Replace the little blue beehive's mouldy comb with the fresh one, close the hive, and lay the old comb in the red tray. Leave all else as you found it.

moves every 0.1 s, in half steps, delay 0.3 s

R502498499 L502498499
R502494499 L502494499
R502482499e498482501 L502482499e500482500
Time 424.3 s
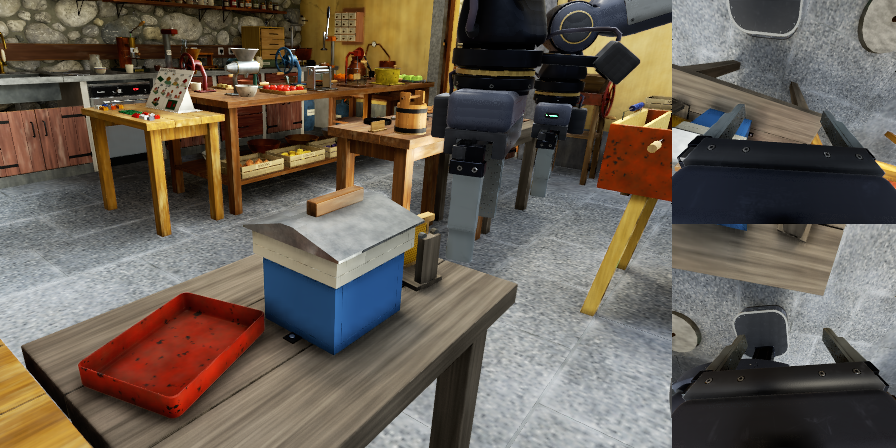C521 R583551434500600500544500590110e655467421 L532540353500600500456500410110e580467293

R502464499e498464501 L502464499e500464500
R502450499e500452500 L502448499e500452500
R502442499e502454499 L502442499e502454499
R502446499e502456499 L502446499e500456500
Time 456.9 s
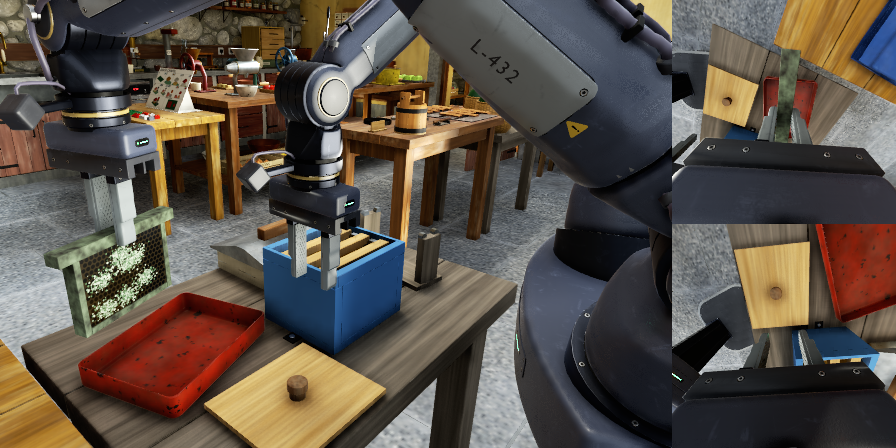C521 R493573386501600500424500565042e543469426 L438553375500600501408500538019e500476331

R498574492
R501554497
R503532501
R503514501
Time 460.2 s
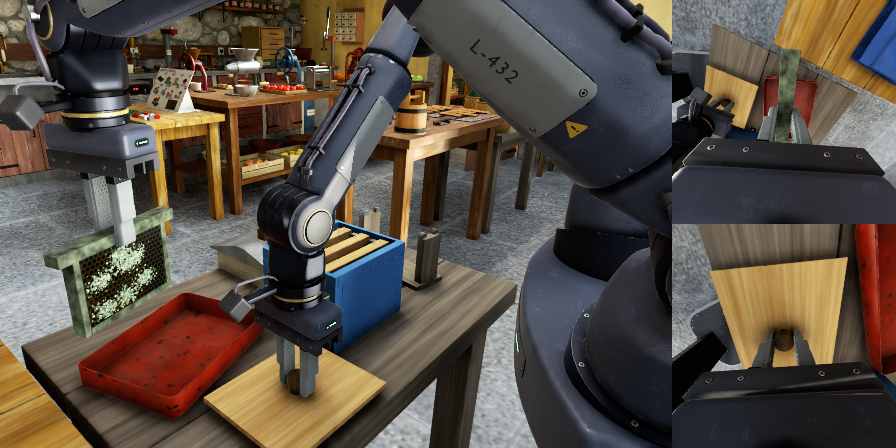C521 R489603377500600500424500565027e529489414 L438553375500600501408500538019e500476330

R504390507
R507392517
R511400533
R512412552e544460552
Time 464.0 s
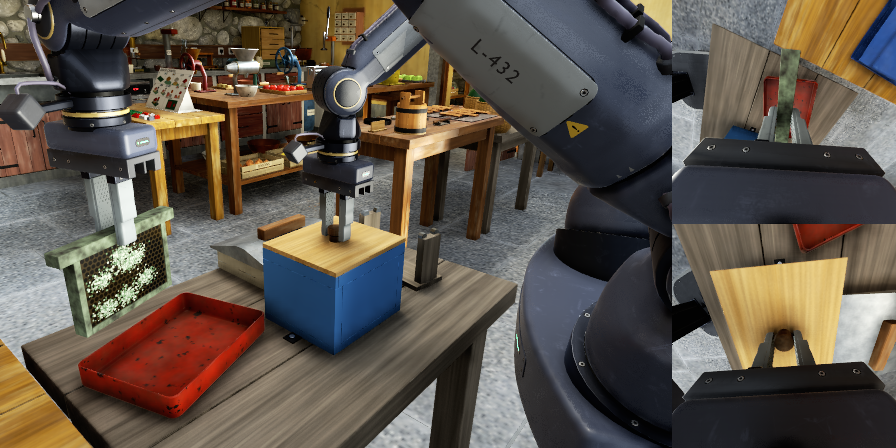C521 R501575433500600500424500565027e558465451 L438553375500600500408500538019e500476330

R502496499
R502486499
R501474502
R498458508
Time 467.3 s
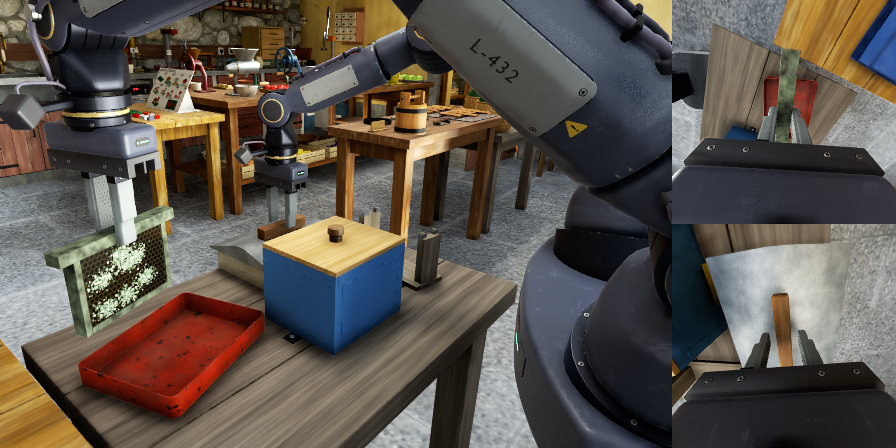C521 R473589482500600500424500565040e543496465 L438553375500600500408500538019e500476330

hold
hold
hold
hold
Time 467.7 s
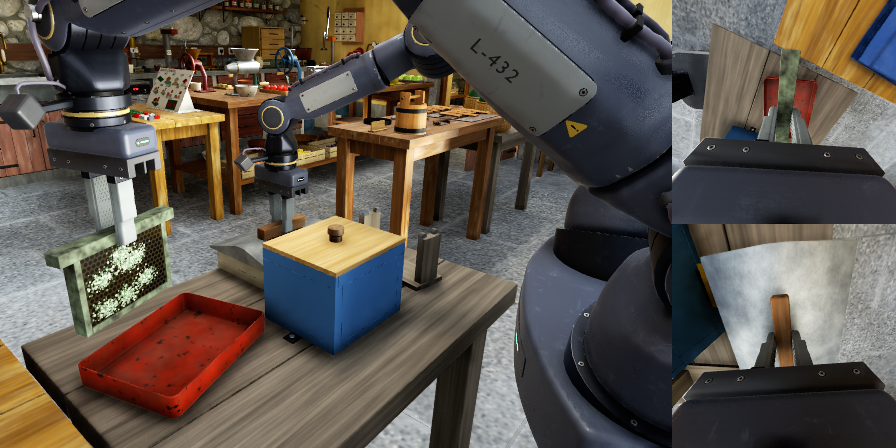C521 R473591482500600500425500566022e542498466 L438553375500600500408500538019e500476330

hold
R502488499
R504472498
R502442499
R501418497
R501398497
R503388496
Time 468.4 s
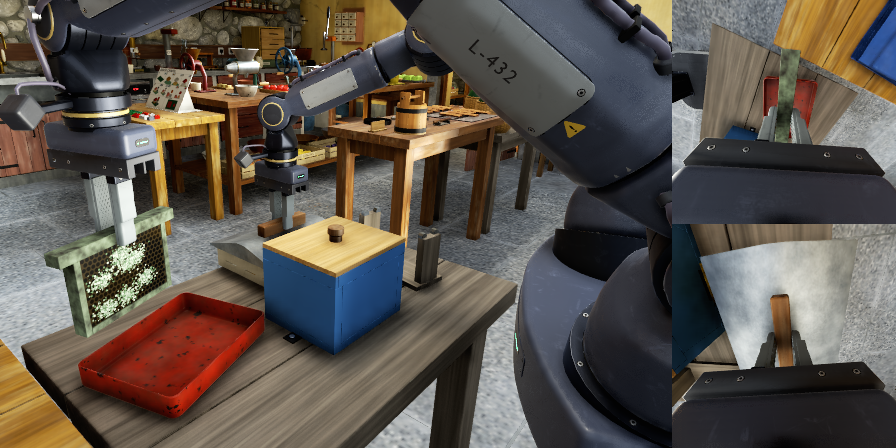C521 R473588482501600500424501566022e543497466 L438553376500600500408500538019e500476330

R503384494
R509390486e520462491
R516398471e526456489
R526406459
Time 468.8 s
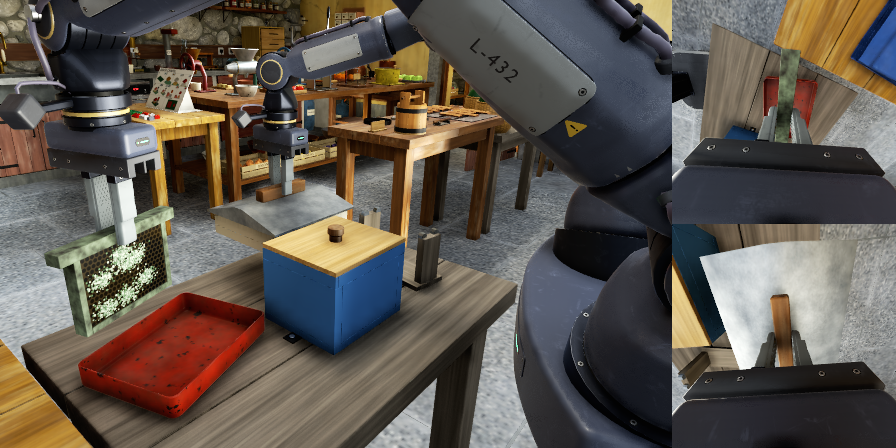C521 R473568482500600500425500566022e546488464 L438553376500600500408500538019e501476330

R537430437
R545456419
R553480408
R553490408
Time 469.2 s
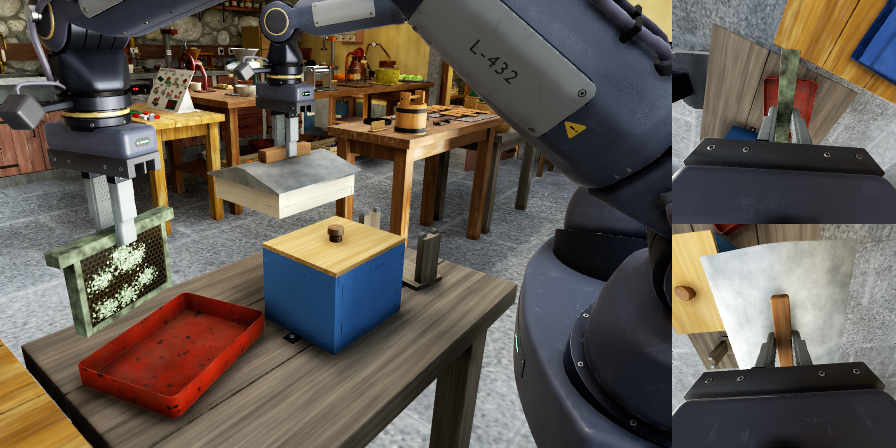C521 R477548475500600500425500566022e552478461 L438553376500600500408500538019e501476330

R555496407
R554496405
R555498404
R554502410
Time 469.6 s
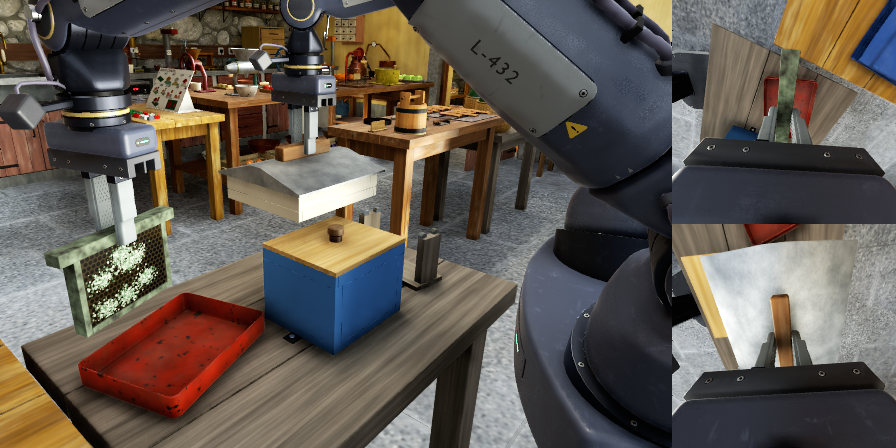C521 R487545457500600500425500566022e562466456 L438553375500600500408500538019e501476330

R545518424
R533532444
R518534470 L502498499
R508526489
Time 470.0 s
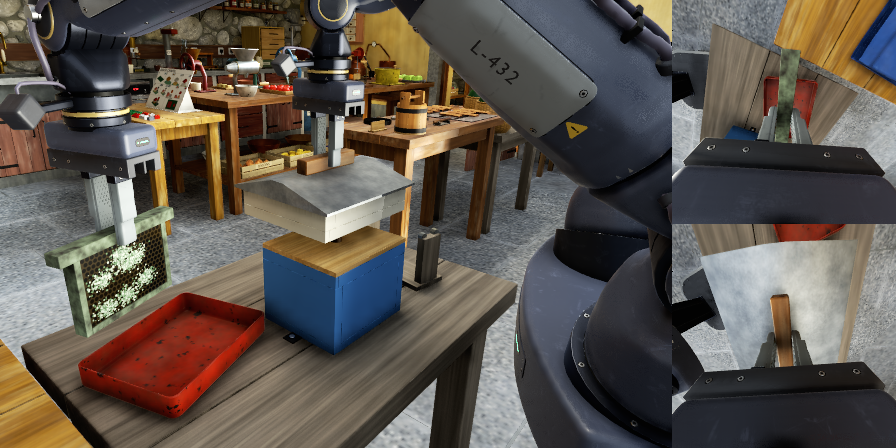C521 R498546438500600500425500566022e569458451 L438553375500600500408500538019e500476330

R502512499
hold
hold
hold
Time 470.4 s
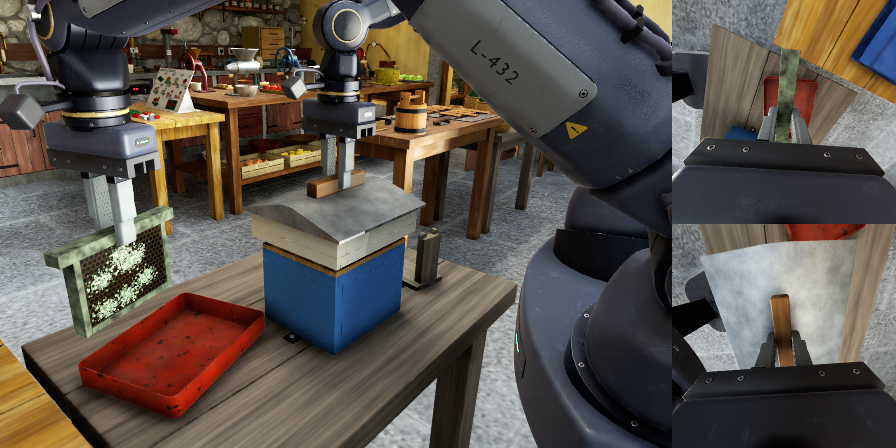C521 R501553433500600500425500566022e569458450 L438553375500600500408500538019e500476330

R503504501
R503512501
R503520501
R502520499
R502520499
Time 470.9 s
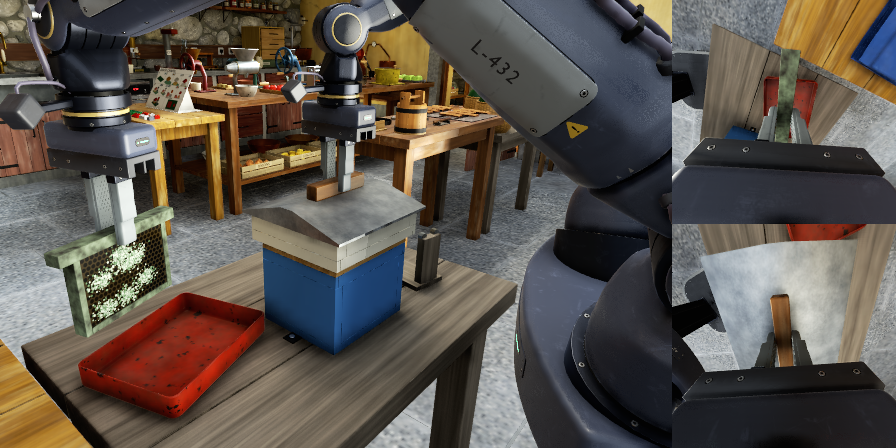C521 R501554433500600500425500566022e568458450 L438553375500600500408500538019e501476330

R502516499
R503508501
hold
R502498499
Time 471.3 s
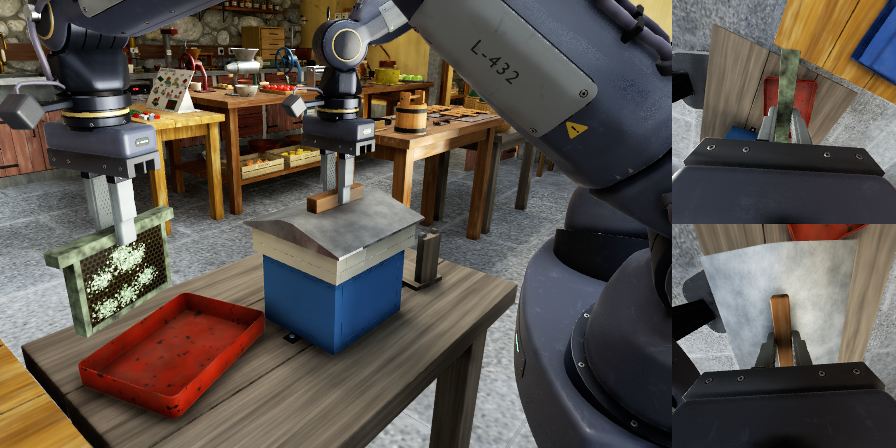C521 R501559433500600500425500566022e566460451 L438553375500600500408500538019e500476330

hold
R502502499500500500523
hold
hold
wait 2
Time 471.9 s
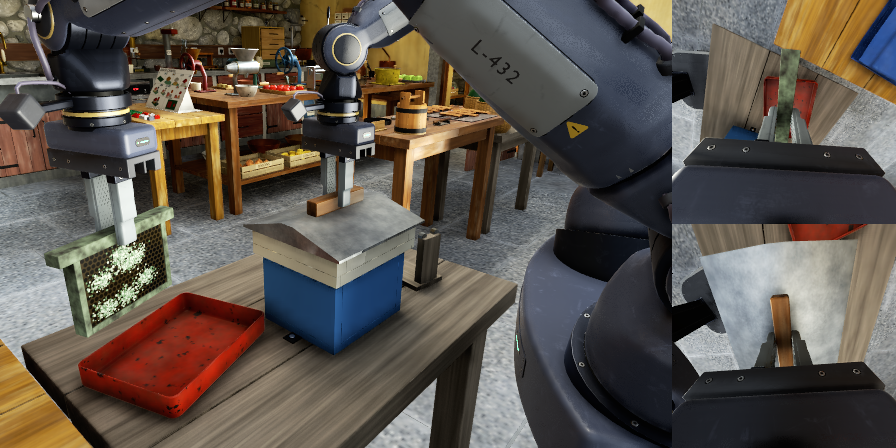C521 R501560433500600500425500566022e565460451 L438553375500600500408500538019e500476330

hold
R502496499 L503498501
R502488499 L504506507500500504500
R502474499500500500540 L504514516503500510500
R504454500500500500540 L504530532508500519500
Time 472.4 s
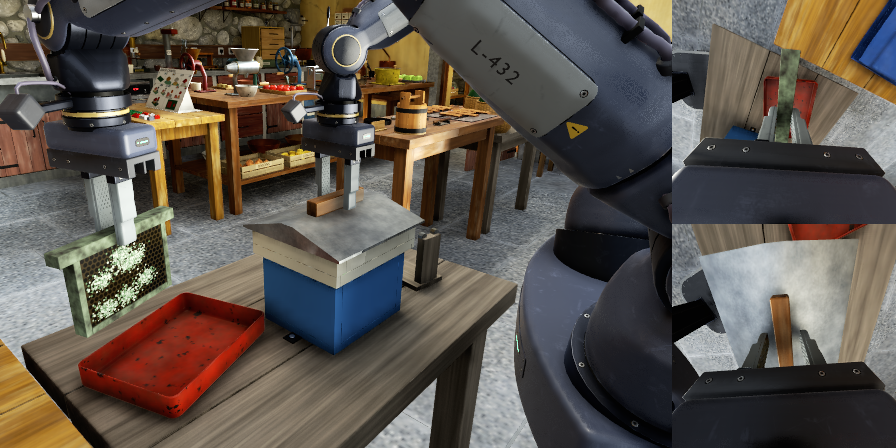C521 R501560433500600500425500566045e565460451 L438553375500600500408500538019e500476330

R512436501500500500540 L504542546511500526500
R533432507500500500540 L505554556513500532500
R561442513500500500540 L505556561513500534500
R582462517500500500540 L506558562514500535500
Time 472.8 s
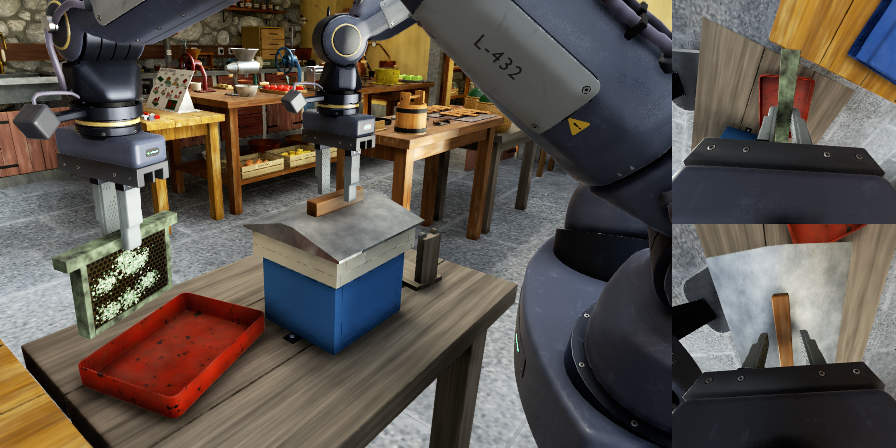C521 R501556433500600500425500566045e568459450 L438556379493600503408493538019e501475331

R595476520 L507558564514500535500
R597484520 L506552558514500531500
R597486520 L505546552512500527500
R586488517 L503532535509500520500
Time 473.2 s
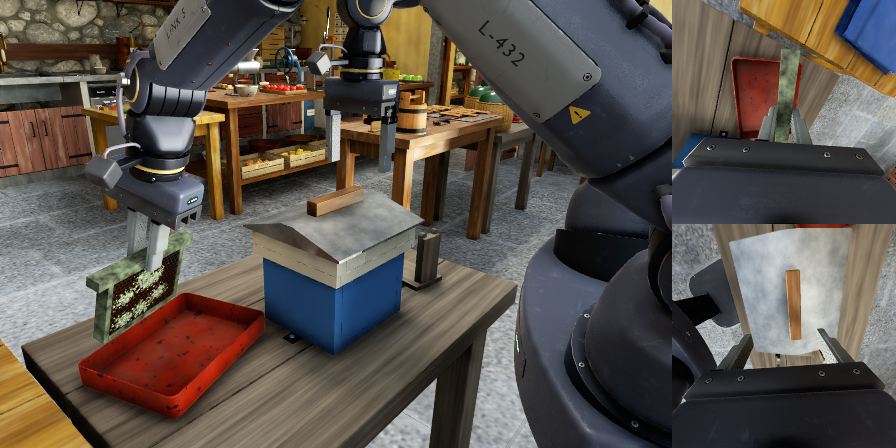C521 R511544435500600500425500566099e582453450 L439568391471595512412468536019e504473336

R571490514 L504518520505500513500
R548492508 L502506508
R530496505
R514498501
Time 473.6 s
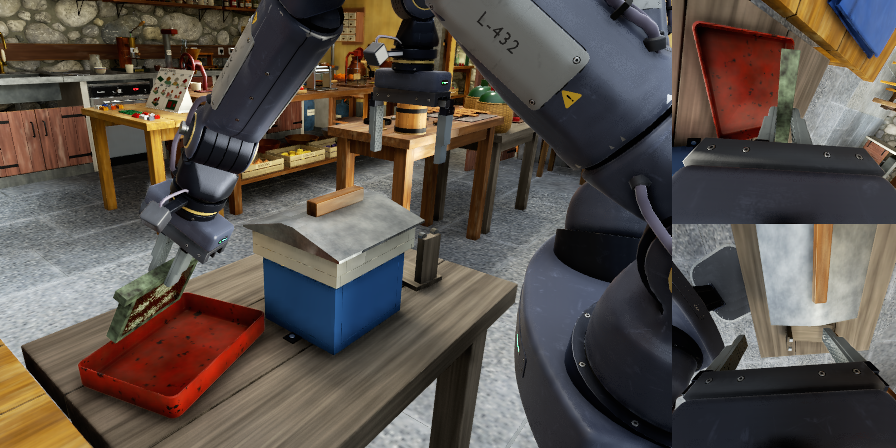C521 R531541440500600500425500566110e601448447 L440578402453586519420450533019e508474350

hold
hold
R501498497
hold
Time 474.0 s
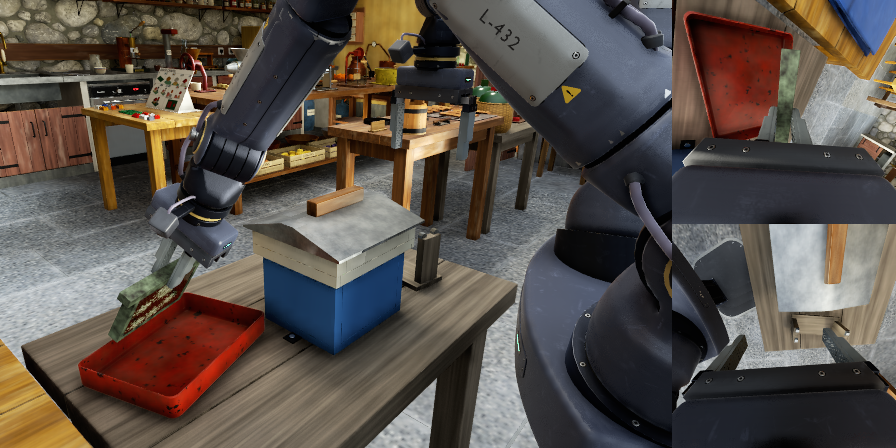C521 R538541441500600500425500566110e608447445 L440579403451585520421447532019e509474352

hold
L501498497
hold
L501498497
L501498497
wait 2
L500510500
L497526499
L496542500
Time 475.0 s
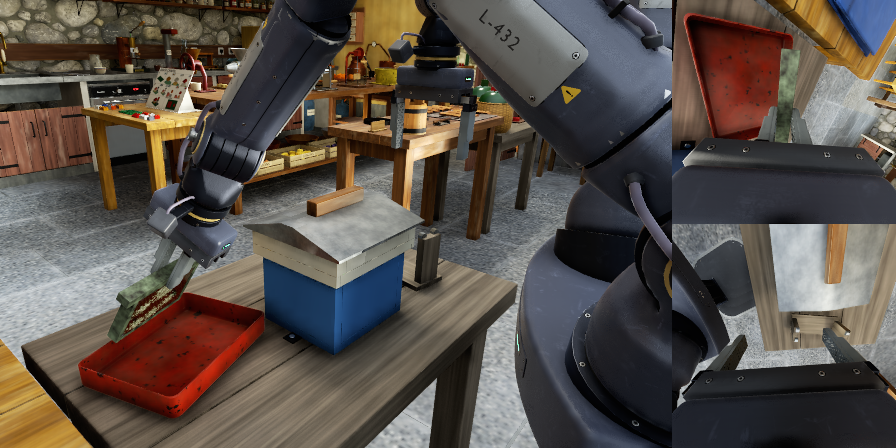C521 R537540441500600500425500566110e608447445 L440579403451585520421447533019e509474352

L493548499501500502500
L492540502
L492526502500502500533
L496512500500500500500
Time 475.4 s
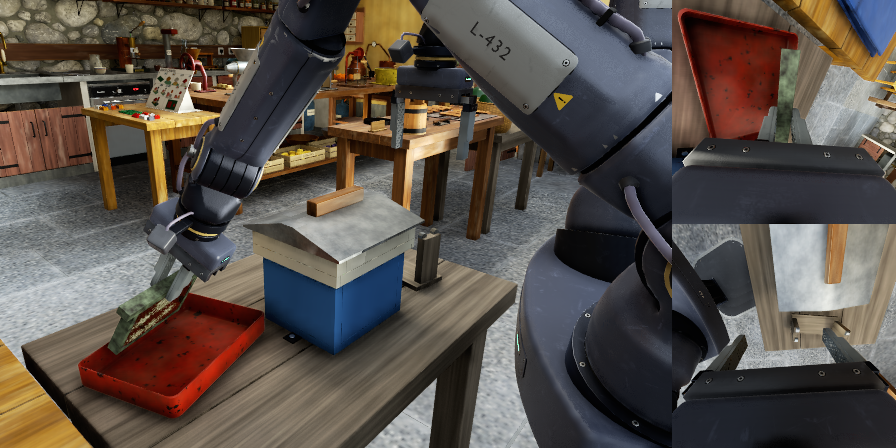C521 R537540441500600500425500566110e608447445 L439585403452585520421448533019e508477355

hold
hold
hold
hold
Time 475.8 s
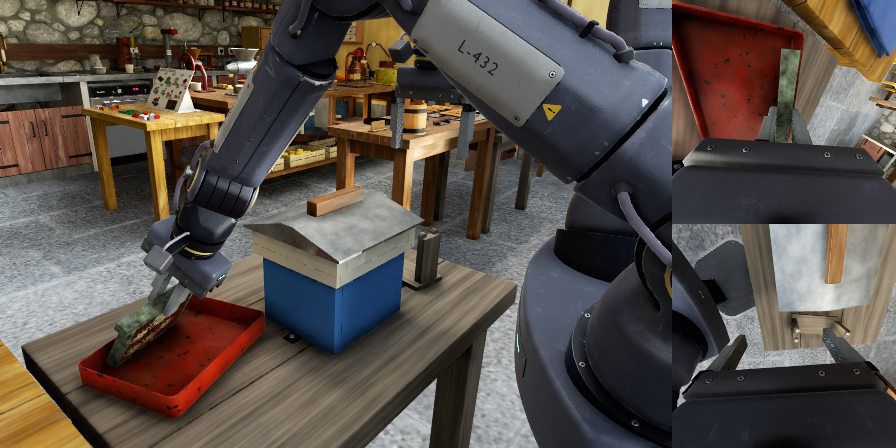C521 R537540441500600500425500566110e608447445 L437591403451585520422447532019e506482357

hold
hold
L502500499
L507508496
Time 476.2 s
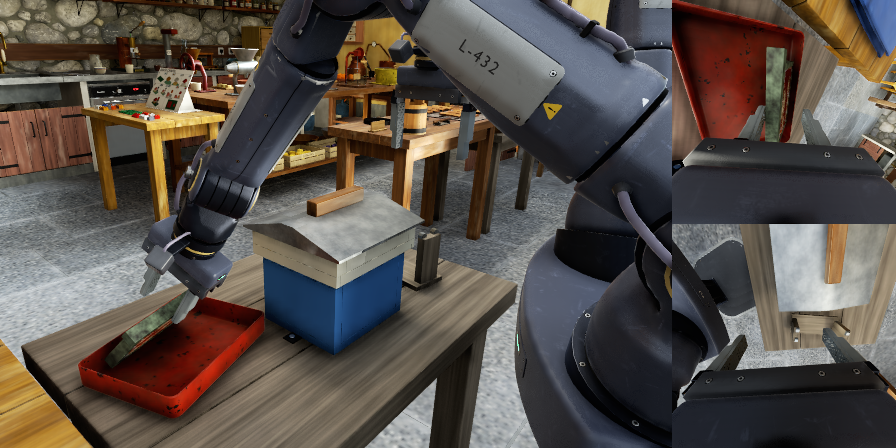C521 R538540441500600500425500566110e608447445 L437591403451585520422447532052e506482358

L512518493
L516530491
L519538492
L517542493
L515540494
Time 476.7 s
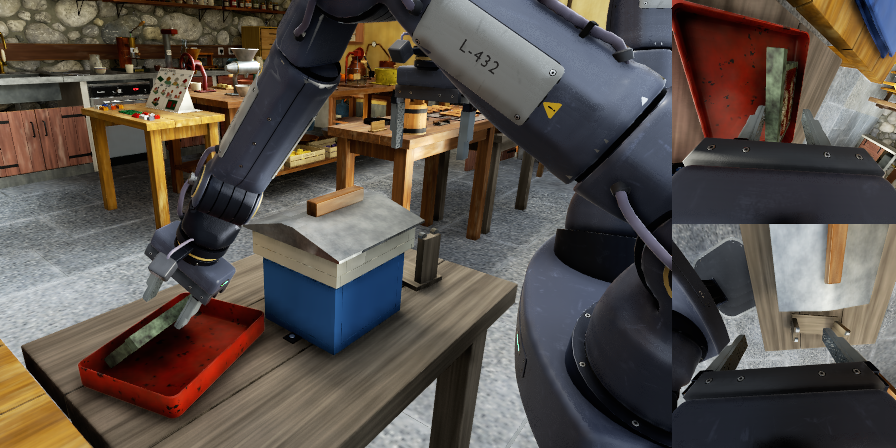C521 R538540441500600500425500566110e608447445 L439593403451585520422447532052e506483359

L512536493
L514528492
L516516491
L519506492
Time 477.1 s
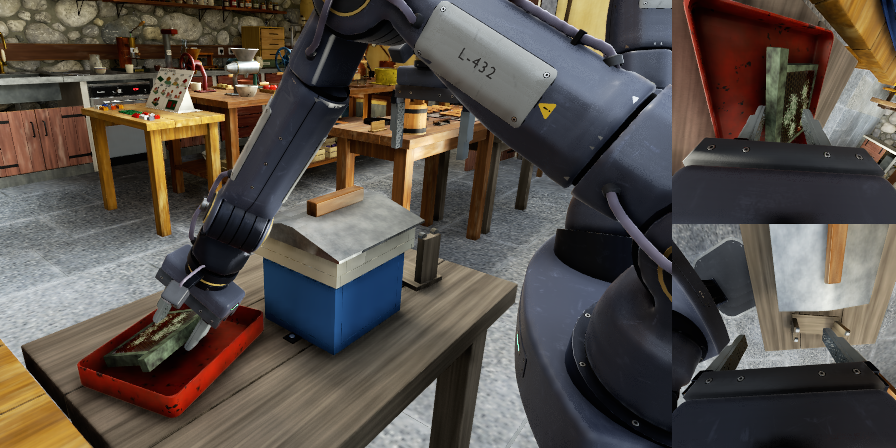C521 R537540441500600500425500566110e608447445 L441602402451585520422447532052e509487367

L513498495
hold
hold
hold
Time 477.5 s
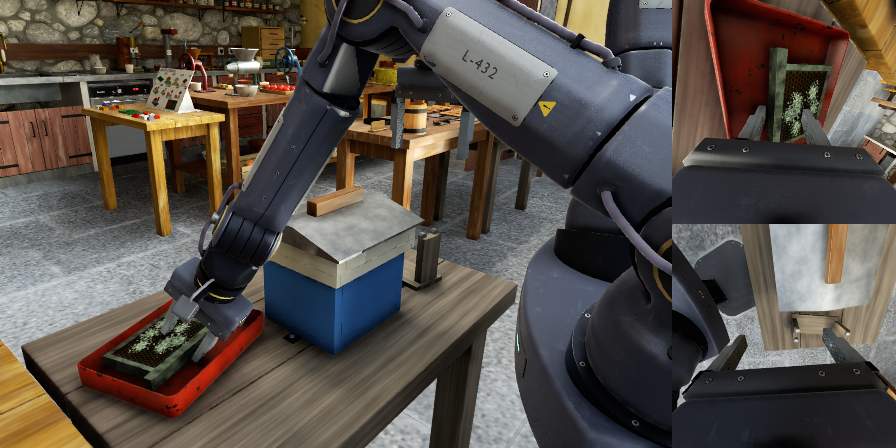C521 R538540441500600500425500566110e608447445 L444605400451585520422447532052e511489372

L503490496
L504478495
L511456494
L517438493
L519418492
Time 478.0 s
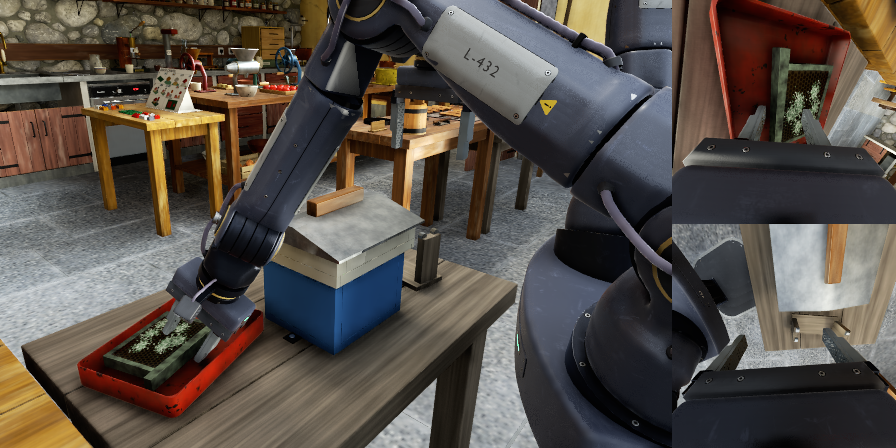C521 R537540441500600500425500566110e608447445 L445605400451585520422447532052e512488372

L521410489500500500540
L522406490500500500540
L524408489500500500540
L520420491500500500540
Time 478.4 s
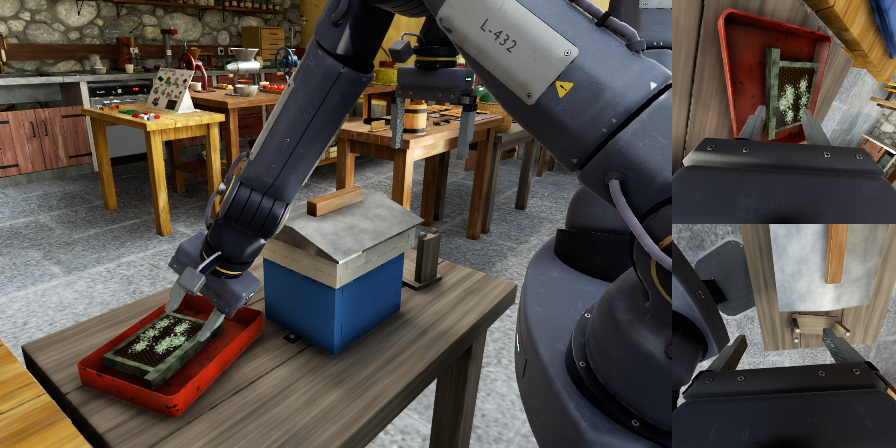C521 R538540441500600500425500566110e608447445 L447593399451585520422447532052e515478366

L516434491500500500539
L511454494
L509472495
L505486497
